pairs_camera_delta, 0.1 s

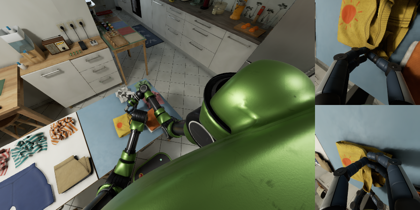R -233 62 866, -41 72 57, 71 -14 69, 0, tips 0 -6 143, 12 7 145, -12 5 145. L -170 164 800, -51 53 68, 64 -29 71, 0, tips 0 7 144, 12 -8 145, -12 -8 146. Base. Camera 1637, 0 -53 -85

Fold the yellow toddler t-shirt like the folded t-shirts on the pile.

R: position x=+1 y=-1 z=+1 thumb thumb_x=+0 thumb_y=+9 thumb_z=-4 index index_x=+0 index_y=-7 index_z=-3 middle middle_x=+0 middle_y=-7 middle_z=-3 | L: position x=+1 y=-1 z=+1 thumb thumb_x=+0 thumb_y=-10 thumb_z=-5 index index_x=+0 index_y=+9 index_z=-4 middle middle_x=+0 middle_y=+10 middle_z=-4 | base forward=+0 left=+0 turn_left=+0.0
